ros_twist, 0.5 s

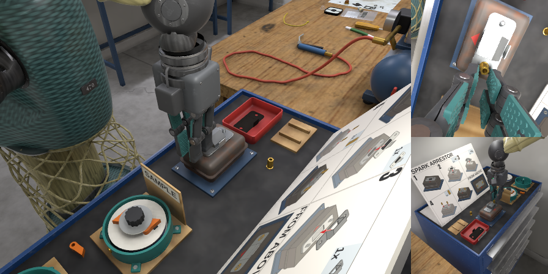R 688 -205 91, 1 0 -100, 99 -15 1, 14. Camera 894 -517 438, -38 64 -67, 88 46 -5

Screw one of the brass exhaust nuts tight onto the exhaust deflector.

twist: {linear: {x: 0.018, y: 0.002, z: -0.001}, angular: {x: 0.00, y: 0.00, z: 0.89}}
gripper: {position: 0.000}
